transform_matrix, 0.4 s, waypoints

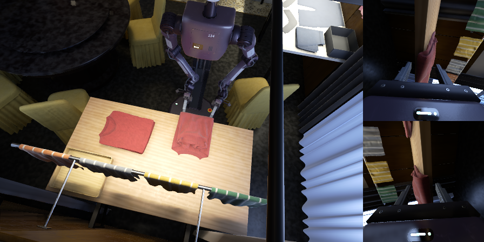R 292 -59 813, 98 -1 -20, -20 0 -98, 64. L 294 164 812, 94 -27 -19, 20 0 98, 64. Base. Camera 1128 28 2265, -45 -5 -89, -20 98 4
right matrix: -0.009 -0.197 0.980 0.292 -1.000 0.003 -0.008 -0.059 -0.001 -0.980 -0.197 0.813; gripper: 0.064
left matrix: 0.261 0.198 0.945 0.294 0.964 -0.003 -0.266 0.164 -0.050 0.980 -0.191 0.812; gripper: 0.064
base: 0.000 0.000 0.000

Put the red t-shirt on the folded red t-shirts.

right matrix: -0.009 -0.174 0.985 0.323 -1.000 0.002 -0.009 -0.059 -0.001 -0.985 -0.174 0.806
left matrix: 0.262 0.174 0.949 0.326 0.964 -0.001 -0.266 0.164 -0.045 0.985 -0.168 0.806
